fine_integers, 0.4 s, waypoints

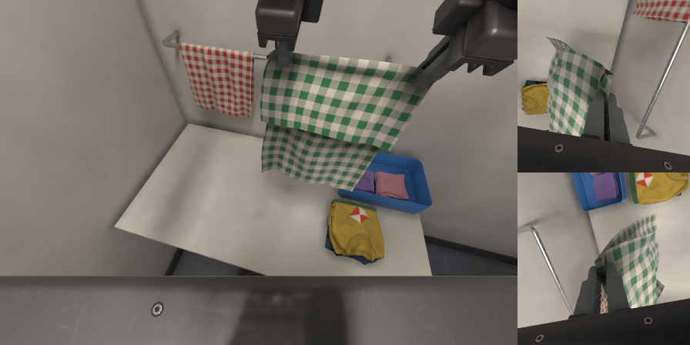R 398 -254 605, 41 -11 -90, -87 25 -43, 9. L 457 -44 604, 41 -12 -90, 87 -24 43, 3. Base. Head 0 56. Camera 109 0 760, 57 0 -82, 0 -100 0
39777,-25400,60475,-17045,22566,-5007,875,45745,-4427,60422,22021,16681,3787,254,0,0,0,8,9773

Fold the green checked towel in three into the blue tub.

40900,-25442,60090,-17111,22656,-4924,514,46893,-4414,59993,22077,16740,3688,500,186,0,6,0,9767
